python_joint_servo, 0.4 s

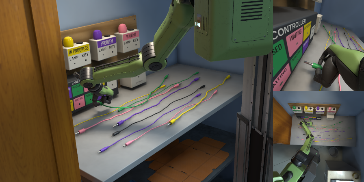R joints 12 38 58 -91 141, 355 -606 855, 17 -27 -95, -86 -50 -1, 2, tips 18 34 106, 19 57 108, 6 45 63, -10 43 56. Torso joints 831. Base. Camera 479 805 1455, -19 -91 -36, -97 22 -6
arm.servo_j([0.216, 0.669, 1.021, -1.591, 2.457])
arm.gripper.move(0.002)
arm.move_thumb(0.018, 0.034, 0.106)
arm.move_index(0.019, 0.057, 0.108)
arm.move_middle(0.006, 0.045, 0.063)
arm.move_ring(-0.010, 0.043, 0.056)
torso.move(0.831)
base.move(0.000, 0.000, 0.000)

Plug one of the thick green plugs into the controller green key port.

arm.servo_j([0.268, 0.680, 0.932, -1.522, 2.420])
arm.gripper.move(0.000)
arm.move_thumb(0.020, 0.051, 0.096)
arm.move_index(0.022, 0.041, 0.098)
